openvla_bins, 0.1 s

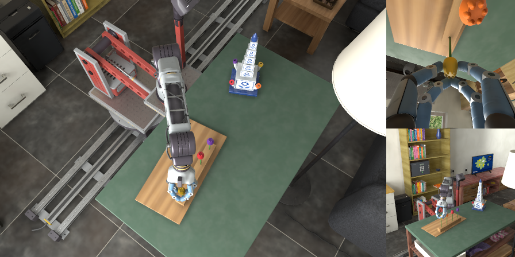R -43 239 1166, -4 76 65, 99 10 -6, 23, tips 18 -19 146, 18 19 146, -18 5 146, -18 -5 146. Base. Camera 2158, -2 -41 -91

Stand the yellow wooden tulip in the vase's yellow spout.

129 123 119 128 127 128 16 128 128 128 128 128 128 128 128 128 128 128 128 128 128 128
